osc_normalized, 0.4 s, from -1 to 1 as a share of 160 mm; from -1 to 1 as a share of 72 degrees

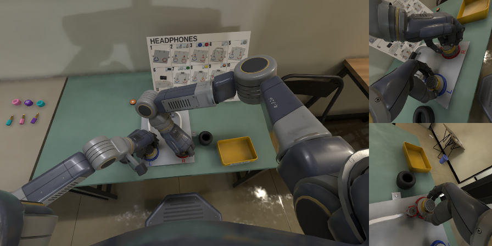R 341 -19 843, 0 0 -100, -68 -74 0, 40, tips 16 20 124, 24 74 125, 7 75 125, -10 43 56, -22 41 51. L 341 113 843, -1 0 -100, -78 62 1, 40, tips 14 -19 124, 24 -74 125, 6 -73 124, -10 -42 56, -22 -42 51. Base. Head -5 60. Camera 99 -5 1455, 50 -5 -87, -9 -100 0

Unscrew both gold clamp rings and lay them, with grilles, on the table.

[-0.001, 0.005, 0.020, 0.004, 0.000, -0.448, 0.05, -0.001, -0.015, 0.000, 0.000, 0.006, 0.000, 0.000, 0.008, 0.000, 0.001, -0.011, 0.027, -0.003, -0.009, 0.022, -0.003, 0.000, 0.020, -0.003, 0.001, -0.451, 0.08, 0.000, 0.009, 0.000, 0.000, -0.008, 0.000, 0.000, -0.007, 0.000, 0.001, 0.003, 0.009, 0.000, 0.000, 0.000, 0.000, 0.000, 0.000, 0.000, 0.000]
